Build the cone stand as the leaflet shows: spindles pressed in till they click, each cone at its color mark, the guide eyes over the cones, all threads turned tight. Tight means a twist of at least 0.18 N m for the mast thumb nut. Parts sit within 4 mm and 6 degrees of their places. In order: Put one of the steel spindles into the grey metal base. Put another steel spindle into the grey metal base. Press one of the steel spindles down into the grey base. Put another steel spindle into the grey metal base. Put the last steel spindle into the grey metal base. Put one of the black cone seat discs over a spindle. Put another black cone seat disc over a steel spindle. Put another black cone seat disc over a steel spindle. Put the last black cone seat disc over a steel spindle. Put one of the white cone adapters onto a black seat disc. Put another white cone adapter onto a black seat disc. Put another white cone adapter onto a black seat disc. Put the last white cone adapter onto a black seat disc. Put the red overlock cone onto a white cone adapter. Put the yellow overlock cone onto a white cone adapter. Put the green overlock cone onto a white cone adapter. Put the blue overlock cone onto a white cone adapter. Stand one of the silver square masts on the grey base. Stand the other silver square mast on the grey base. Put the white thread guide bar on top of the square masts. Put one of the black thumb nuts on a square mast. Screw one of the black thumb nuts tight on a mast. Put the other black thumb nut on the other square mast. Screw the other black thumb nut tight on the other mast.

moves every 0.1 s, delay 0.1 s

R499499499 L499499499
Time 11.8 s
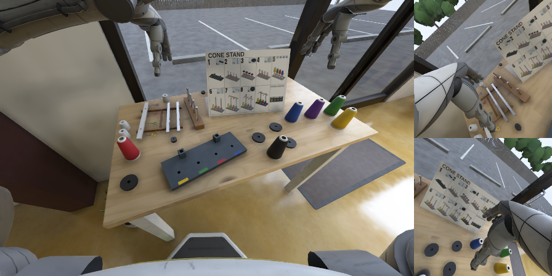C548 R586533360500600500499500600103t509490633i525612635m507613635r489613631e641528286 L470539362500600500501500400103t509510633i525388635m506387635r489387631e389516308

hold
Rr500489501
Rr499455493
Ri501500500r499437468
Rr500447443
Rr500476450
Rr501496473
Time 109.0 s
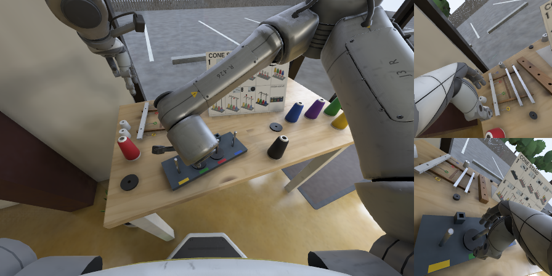C548 R496596318501600501510499600061t512510634i526587636m507587635r489545565e560506325 L443550352502600500544499410060t512487634i526411636m507411635r489457571e378498286

R486453495500484501500t500502500r500499505e519472485 L488486499500487502500
R474468491500478500500 L493492499499492501500
R460487487500476500500 L498496499
R451501485499475501500r500500501 L500499499500499501500
R448507484499475501500
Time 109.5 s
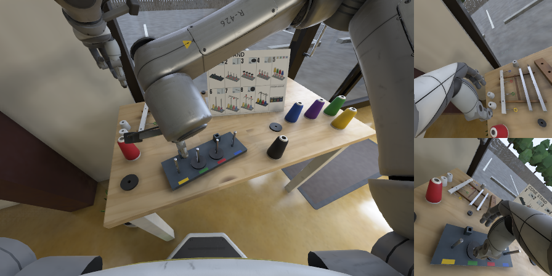C548 R482580314501600501476499597062t512511634i526590636m507590635r489543571e562494320 L438545352500600500559499419060t512488634i526411636m507411635r489457571e379495286

R449509483500475501500
R449509483500475501500
R450509483500475502500
R450511483500476502500
R452517484499476502500
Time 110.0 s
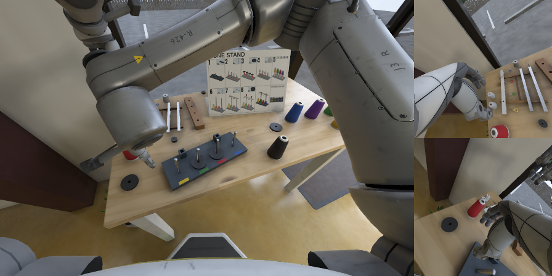C548 R454584305500600501434499575062t512511634i526590636m507590635r489544571e545501322 L438545352500600500559500419060t512487634i526411636m507411635r489457571e379495286

R455525485499475501500
R465530488500477502500
R480532493500482502500
R492528496500487502500
R498520497500492502500
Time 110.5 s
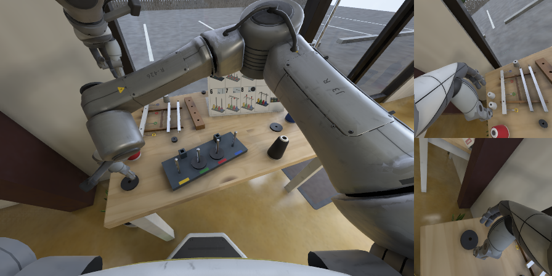C548 R435598300500600501410500544062t512511634i526590636m507590635r489544571e532516324 L438545352500600500559500419060t512488634i526411636m507411635r489457571e380495286

R501512499
R501505499
R501501499500500500500
R501500499
hold
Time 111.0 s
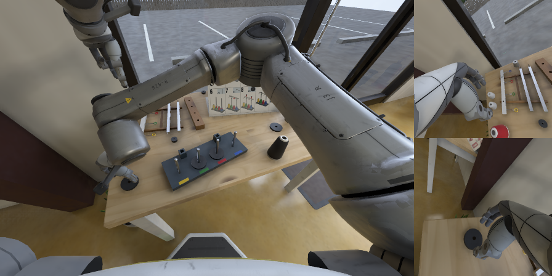C548 R435603300499600501408499540062t512511634i526590636m507590635r489544571e532521325 L438545352500600500559500419060t512487634i526411636m507411635r489457571e380495286

hold
hold
L502499499
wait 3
R501505499
R501511499
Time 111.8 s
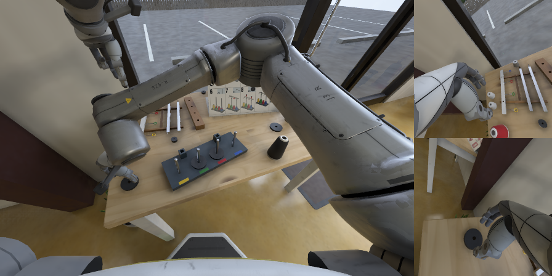C548 R435603300499600501408499540062t512511634i526590636m507590635r489544571e532521325 L439545352500600500559500419060t512488634i526411636m507411635r489457571e380495286

R501515500499500500500
R501516500
R501514499
R501510499
R501506499
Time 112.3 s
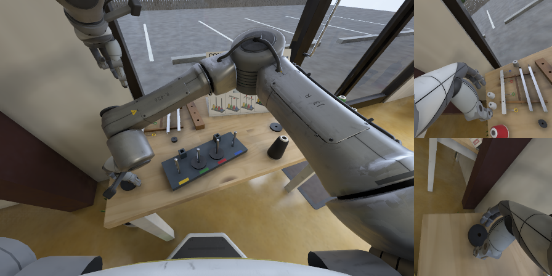C548 R435611300499600499408500540062t512511634i526590636m507590635r489544571e530526326 L439545352500600500559500419060t512487634i526411636m507411635r489457571e380495286

R501504498
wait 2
Rt500502500i500498500m500498500
Rt501505500i500495500m500495500
hold
Ri500495500m500495500
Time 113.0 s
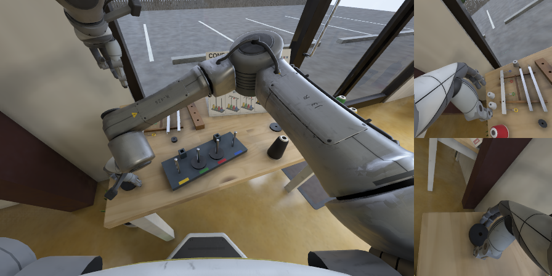C548 R435612300499600500408499540060t512512634i526588636m507588635r489544571e530527326 L438545352500600500559500419060t512487634i526411636m507411635r489457571e380495286

Ri500495500m500495500
Rt501505500i500495500m500495500
Ri500495500m500495500
Ri499494500m500495500
Rt500501500i499494500m500501500
Ri500494500m500501500
Ri500494500
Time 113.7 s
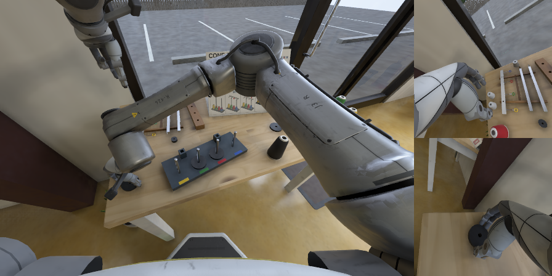C548 R435612300499600500408499540054t512512634i526583636m507582635r489544571e530527326 L438545352500600500559500419060t512487634i526411636m507411635r489457571e380495286

Rt500503500i500498499m500499500
Rt501508499i499496499m500497499r500500498
Rr500500497
R501502499t500507500r500500497
Rt500507500m500497500r500500497
hold
Rt500507500r500500497
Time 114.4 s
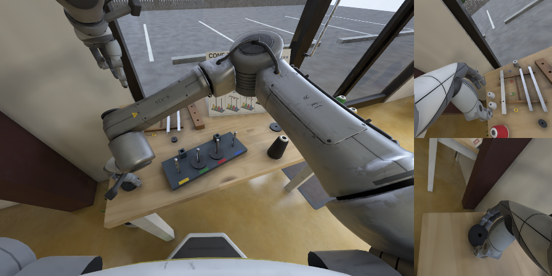C548 R435612300499600500408499540052t512513634i526582635m507581635r489544568e530527326 L438545352500600500559500419060t512487634i526411636m507411635r489457571e380495286

hold
hold
R502493499t500507500r500501499
R503483499501502500500
R510472501501506500500
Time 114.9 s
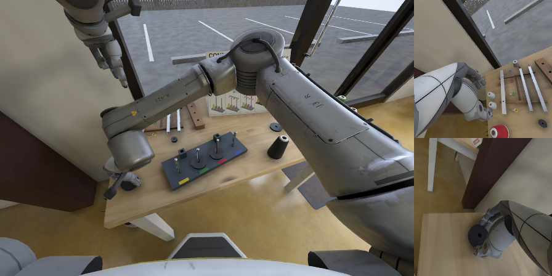C548 R435610300499600500408499540051t512513634i526582635m507581635r489544564e530526326 L438545352500600500559500419060t512487634i526411636m507411635r489457571e380495286

R519465503500509500500
R530464504500510500500
R539466506500511500500e533470499
R544467507500512500500t500506499r500501499
R546468507500512499500t500506499
